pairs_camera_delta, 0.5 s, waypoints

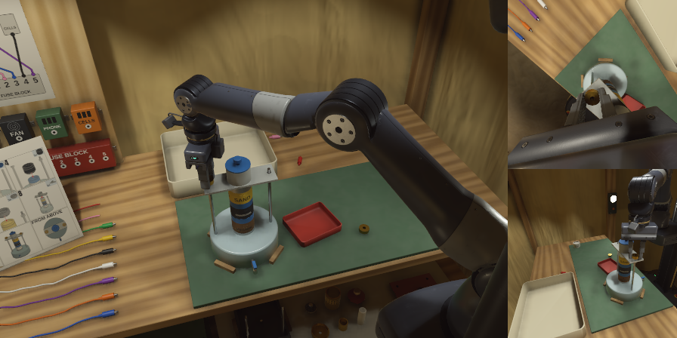R -108 23 1078, 4 77 64, 21 -63 75, 26. Base. Camera 1761, -5 -77 -64

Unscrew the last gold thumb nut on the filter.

position x=+1 y=+0 z=+0 rotation rx=-2.8 ry=-48.5 rz=-40.7 grip=-6 | base forward=+0 left=+0 turn_left=+0.0
